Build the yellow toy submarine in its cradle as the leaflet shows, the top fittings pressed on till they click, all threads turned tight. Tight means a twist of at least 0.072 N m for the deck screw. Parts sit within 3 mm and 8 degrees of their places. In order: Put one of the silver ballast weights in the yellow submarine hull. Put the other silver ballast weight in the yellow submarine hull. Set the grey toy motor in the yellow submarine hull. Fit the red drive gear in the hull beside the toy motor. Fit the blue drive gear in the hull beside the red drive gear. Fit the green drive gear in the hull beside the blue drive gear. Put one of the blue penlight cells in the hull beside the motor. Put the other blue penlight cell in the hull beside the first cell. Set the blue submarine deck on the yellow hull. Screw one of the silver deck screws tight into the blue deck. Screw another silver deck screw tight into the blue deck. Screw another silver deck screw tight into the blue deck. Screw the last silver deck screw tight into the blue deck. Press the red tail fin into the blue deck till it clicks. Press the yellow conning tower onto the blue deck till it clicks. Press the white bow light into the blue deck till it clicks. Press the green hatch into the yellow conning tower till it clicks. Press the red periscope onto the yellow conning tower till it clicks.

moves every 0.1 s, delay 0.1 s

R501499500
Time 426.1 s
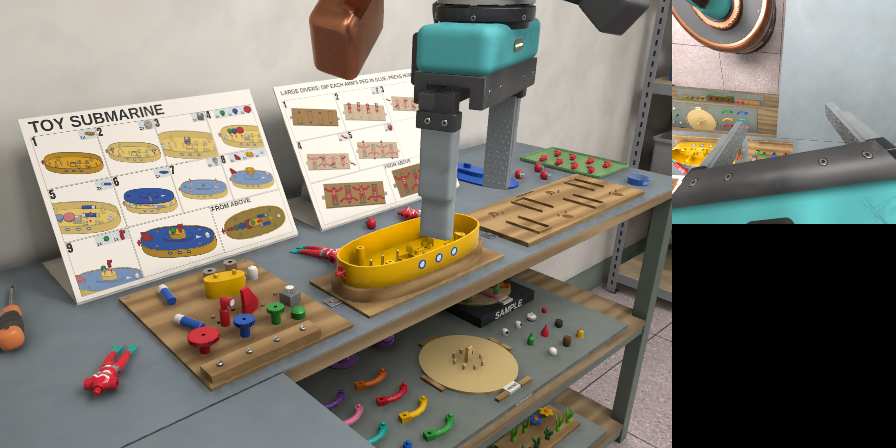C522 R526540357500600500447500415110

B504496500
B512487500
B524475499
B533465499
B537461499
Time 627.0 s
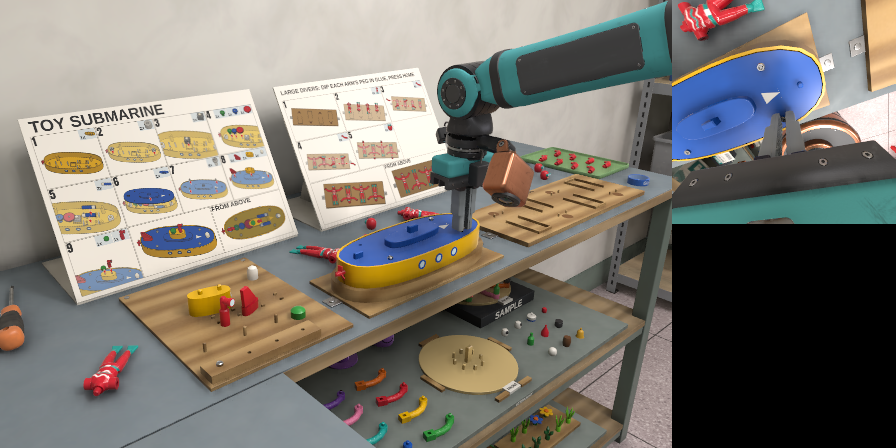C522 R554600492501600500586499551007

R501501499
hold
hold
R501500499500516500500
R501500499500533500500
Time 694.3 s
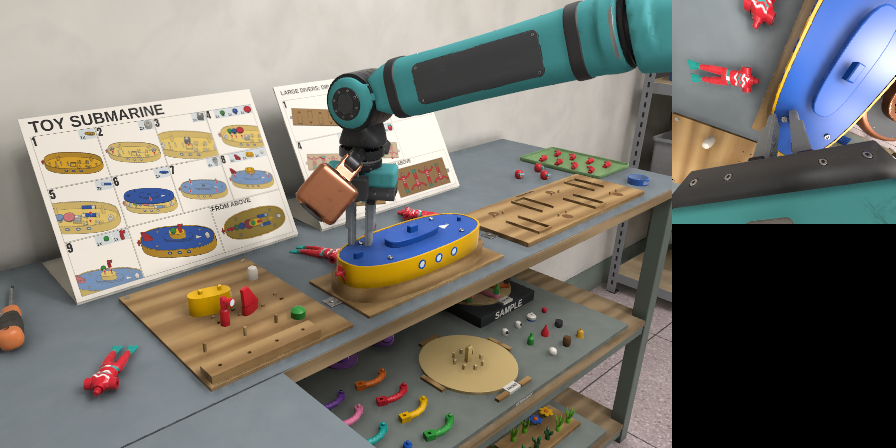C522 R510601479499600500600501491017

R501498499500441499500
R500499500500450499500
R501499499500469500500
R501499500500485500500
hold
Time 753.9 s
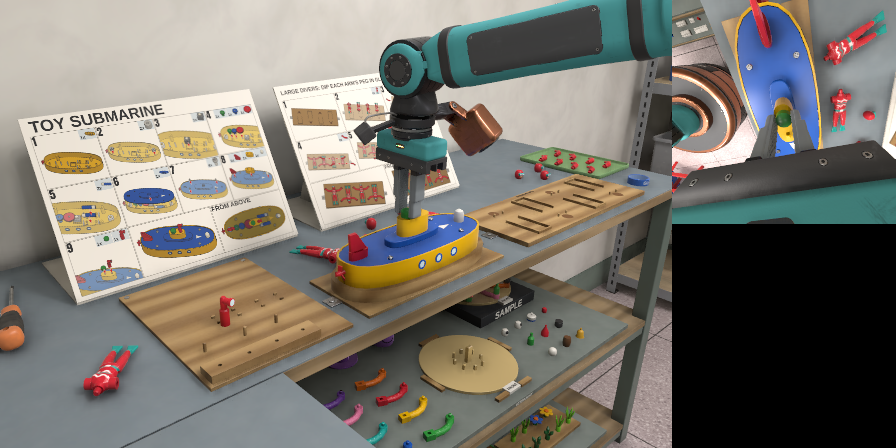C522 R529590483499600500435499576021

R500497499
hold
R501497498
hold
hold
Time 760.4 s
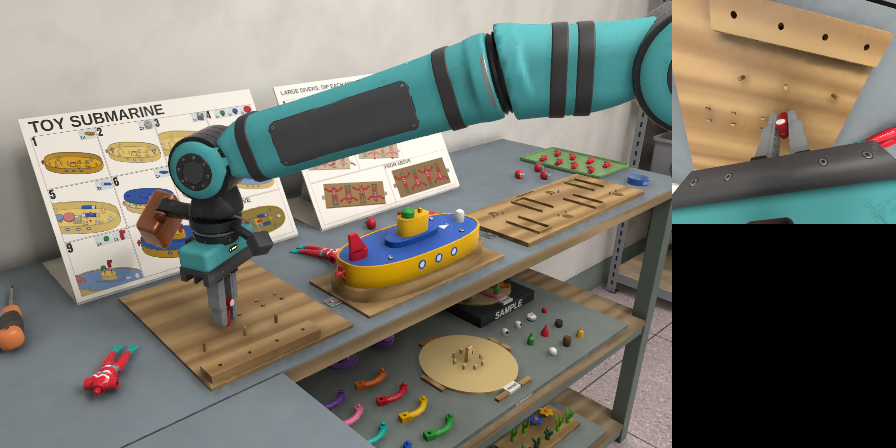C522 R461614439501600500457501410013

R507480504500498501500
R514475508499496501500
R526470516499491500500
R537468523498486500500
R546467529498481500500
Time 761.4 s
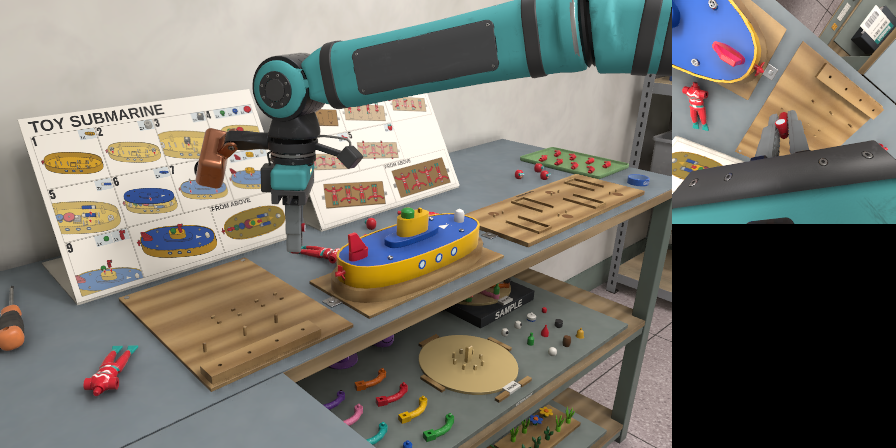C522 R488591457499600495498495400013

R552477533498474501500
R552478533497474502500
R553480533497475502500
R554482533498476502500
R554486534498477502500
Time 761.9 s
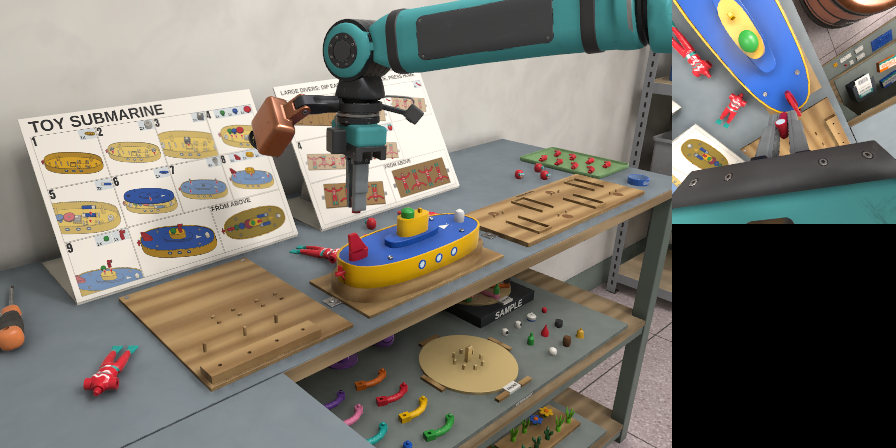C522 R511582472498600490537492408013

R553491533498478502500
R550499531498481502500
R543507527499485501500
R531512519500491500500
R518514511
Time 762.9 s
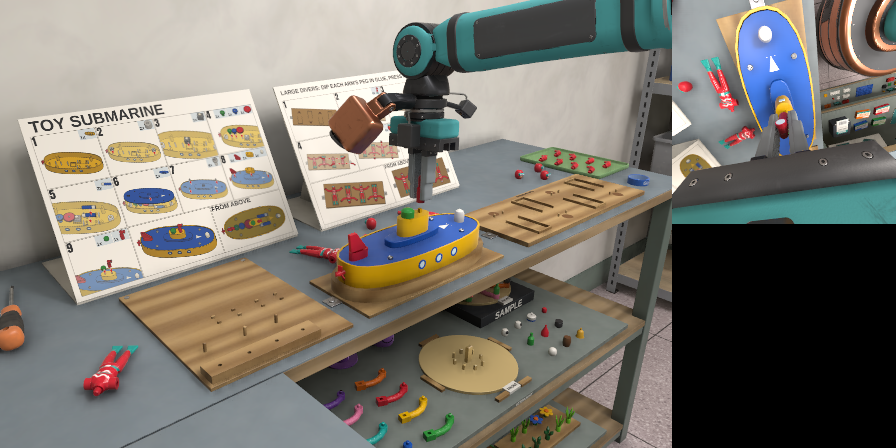C522 R535585489499599487565491424013

hold
hold
R500499498
hold
R500499498
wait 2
R501502499
R501504499
R501506499500501500500
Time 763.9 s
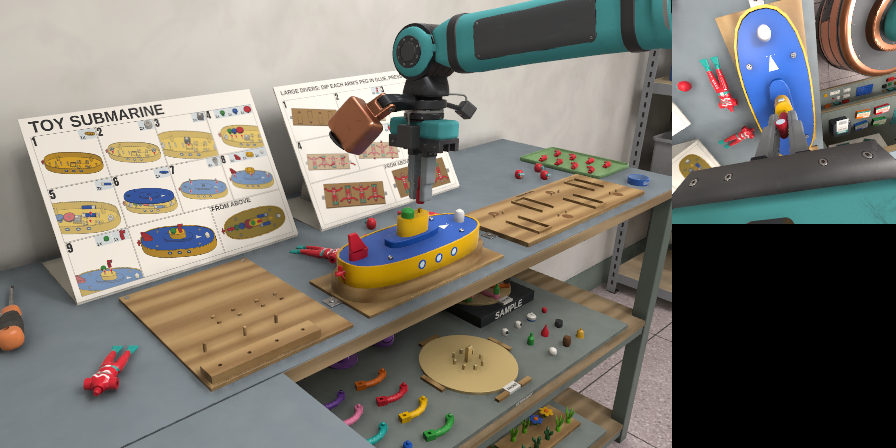C522 R535586489499599487565491424013

R501504499
hold
R500501498
R500500497
R500500496
R500501496501500500500
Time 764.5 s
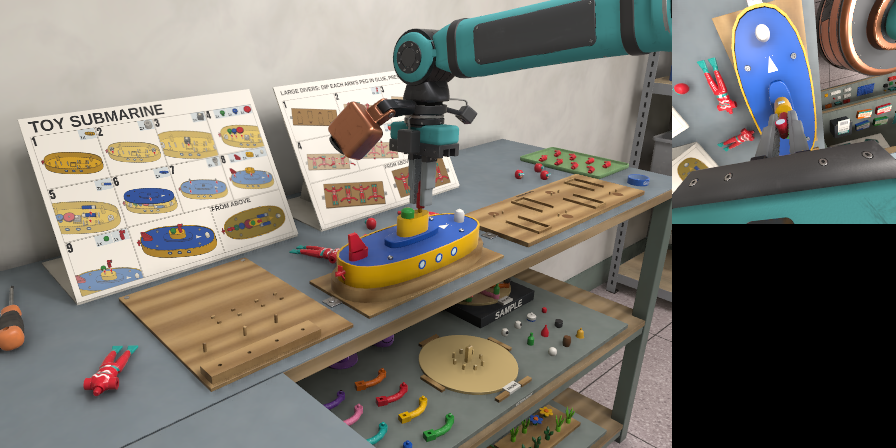C522 R535588488499599488564491424013

R500500497503500500500
R501500498506500500500
R501500498508500500500
R501500499508500499500
R500500499507499499500
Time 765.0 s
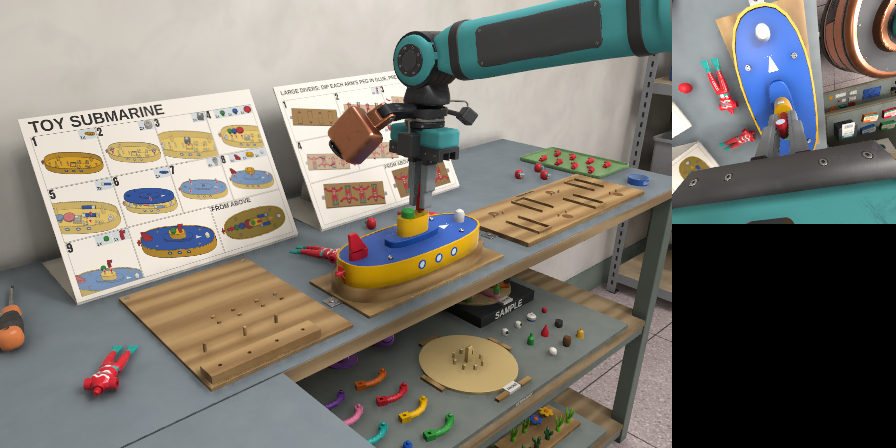C522 R535588488499600494564496423013

R500502499
R501503499502500500500
hold
hold
R501502499
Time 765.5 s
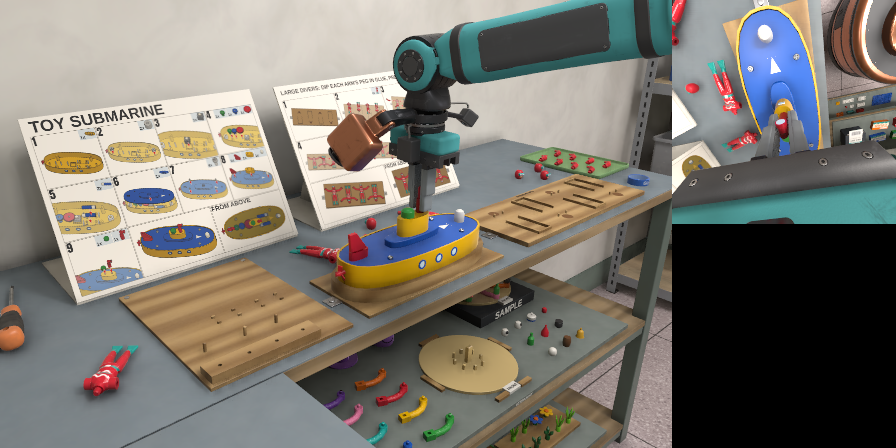C522 R535589488499600500564500423013

R501505499
R501507499
R500509499
hold
hold
hold
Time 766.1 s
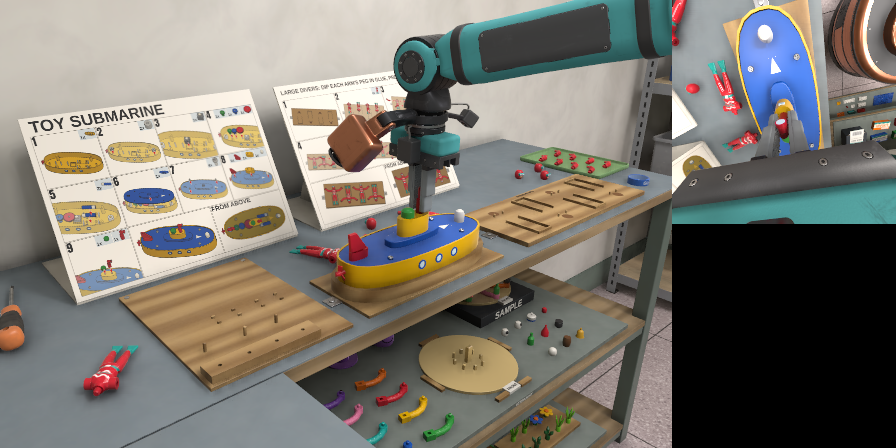C522 R535590488499600500564501423013

R501503499
R501499499
R501498499
R501497499
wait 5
R501497499500500500532
hold
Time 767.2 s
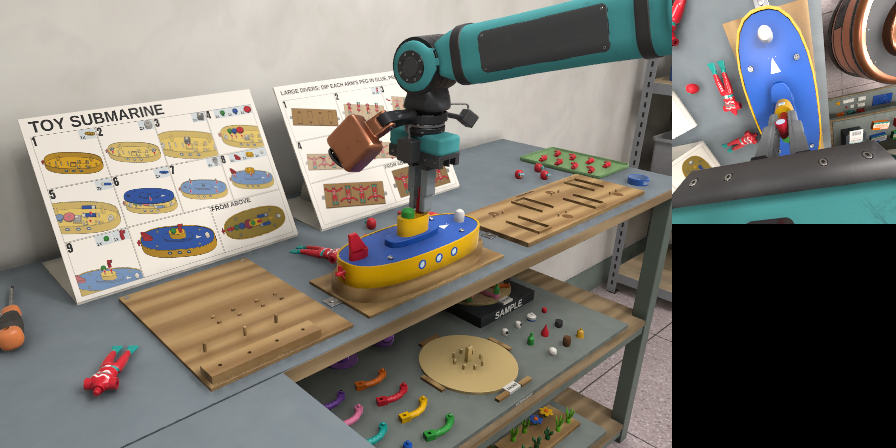C522 R535589488500600500564500423013

hold
hold
R500497499
R500492499
R500483499
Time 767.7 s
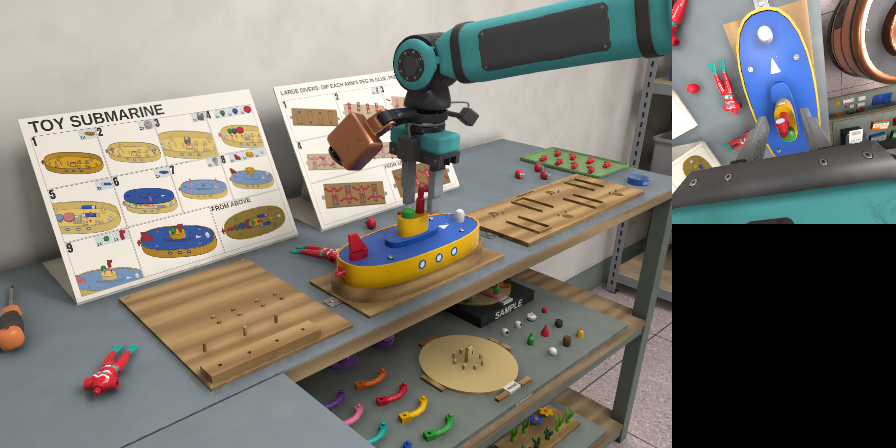C522 R535589488500600500564500423045

R501473499
R501464499
R501457500
R506455494
R516455485
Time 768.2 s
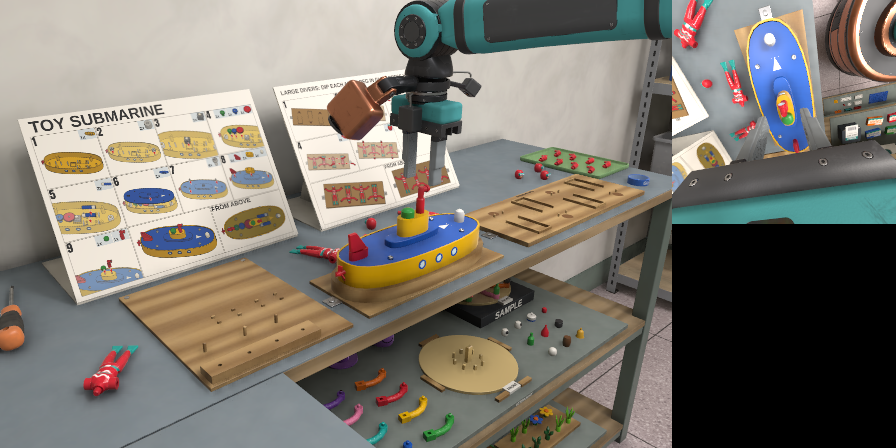C522 R535575488500600500564500423045

R527462473
R535472466
R535484466
R528492473
R518496482
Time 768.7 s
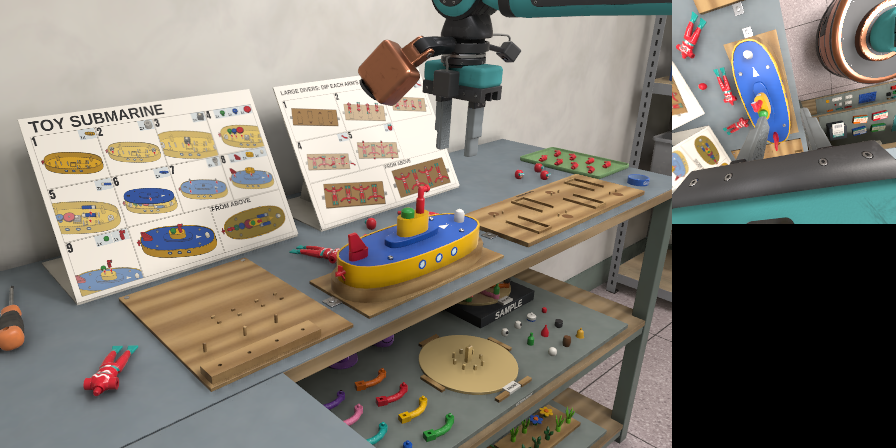C522 R548562476499600500564501423045

R510498490
R506499494
hold
R502499498
hold
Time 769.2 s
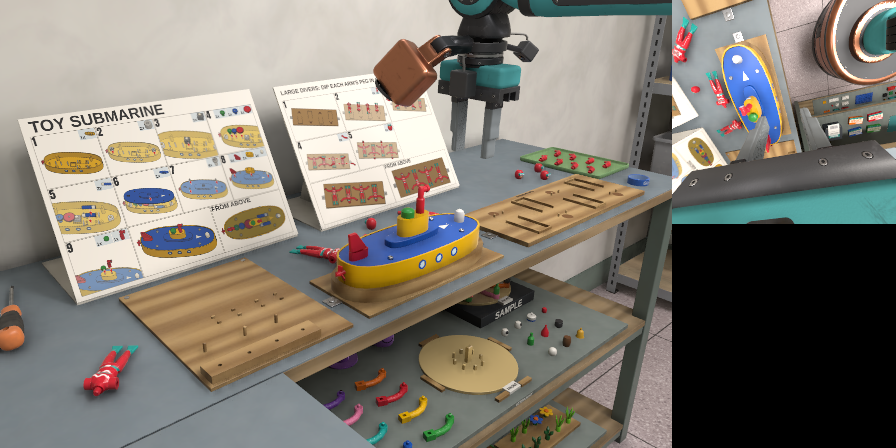C522 R551562473500600500564500423045

hold
hold
hold
hold
hold
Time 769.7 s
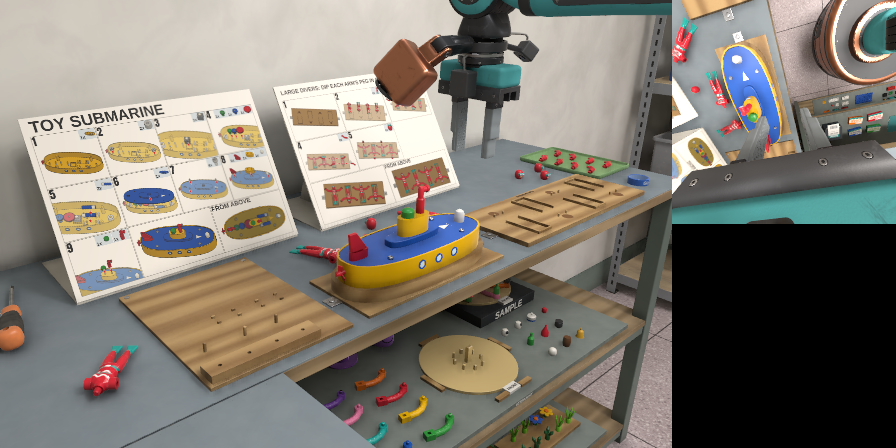C522 R552562472500600500564500423045

hold
hold
hold
hold
hold
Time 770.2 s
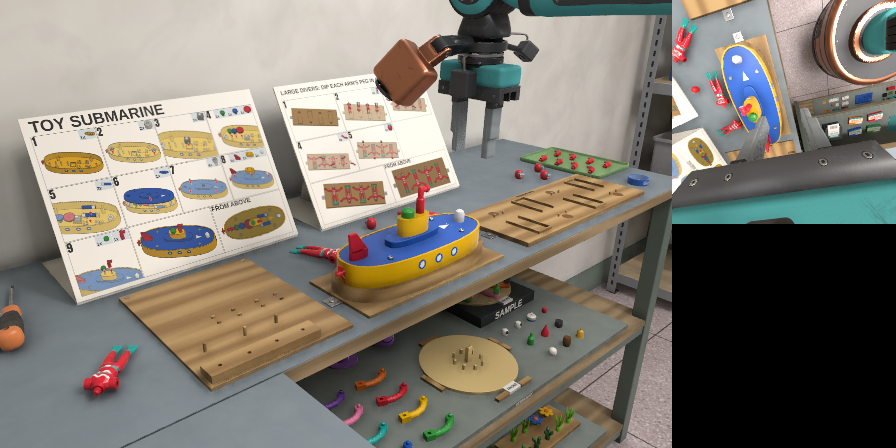C522 R552562472500600500564500423045

done
